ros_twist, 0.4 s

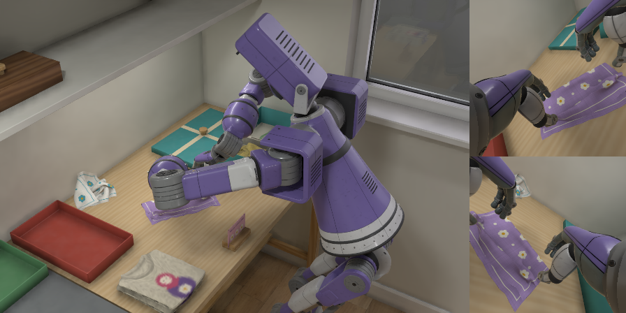R 470 -30 74, 4 0 -100, 97 -24 4, 42, tips 15 18 124, 21 75 125, 4 75 125, -12 76 122. L 525 118 76, 3 -2 -100, -85 53 -4, 41, tips 15 -19 124, 21 -75 125, 4 -75 125, -13 -76 122. Base. Camera -444 1368 1281, 41 -73 -55, -87 -49 0

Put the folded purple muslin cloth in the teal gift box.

right_twist: {linear: {x: 0.019, y: -0.021, z: 0.032}, angular: {x: 0.00, y: -0.02, z: 0.61}}
right_gripper: {position: 0.042}
right_thumb: {thumb_x: 0.000, thumb_y: 0.000, thumb_z: 0.000}
right_index: {index_x: 0.000, index_y: 0.000, index_z: 0.000}
right_middle: {middle_x: 0.000, middle_y: 0.000, middle_z: 0.000}
right_ring: {ring_x: 0.000, ring_y: 0.000, ring_z: 0.000}
left_twist: {linear: {x: -0.055, y: -0.039, z: 0.038}, angular: {x: -0.01, y: -0.03, z: 0.42}}
left_gripper: {position: 0.041}
left_thumb: {thumb_x: 0.000, thumb_y: 0.000, thumb_z: 0.000}
left_index: {index_x: 0.000, index_y: 0.000, index_z: 0.000}
left_middle: {middle_x: 0.000, middle_y: 0.000, middle_z: 0.000}
left_ring: {ring_x: 0.000, ring_y: 0.000, ring_z: 0.000}
cmd_vel: {linear: {x: 0.000, y: 0.000}, angular: {z: 0.000}}
